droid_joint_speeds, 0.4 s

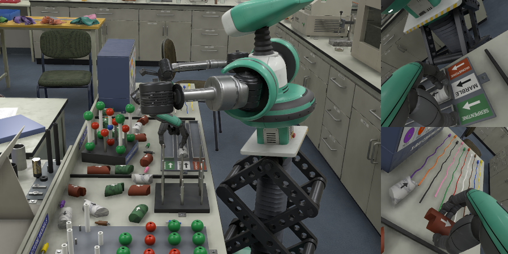R joints 79 49 -77 90 -139 98 -77, 584 -325 874, 1 0 -100, 42 -91 1, 31, tips 15 24 124, 23 70 126, 6 70 125, -10 43 56, -22 42 51. L joints 103 52 -109 113 127 -77 -97, 331 127 882, -3 -1 -100, 85 53 -3, 51, tips 15 -14 125, 24 -79 125, 7 -80 125, -10 -40 66, -21 -39 59. Torso joints 232. Base. Camera -302 1600 1562, 33 -87 -36, -93 -37 3

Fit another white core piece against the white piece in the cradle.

[-0.08, 0.73, -0.01, 0.95, 0.08, -0.63, -0.73, 0.83, -0.004, -0.019, 0.003, 0.002, 0.008, 0.002, 0.001, 0.008, 0.003, 0.000, 0.000, 0.000, 0.000, 0.000, 0.000, 0.10, 0.72, -0.07, -0.18, -0.03, -0.27, -0.27, 0.47, 0.000, 0.000, 0.000, 0.000, 0.000, 0.000, 0.000, 0.000, 0.000, 0.000, 0.000, 0.000, 0.000, 0.000, 0.000, 0.000, 0.000, 0.000, 0.000]
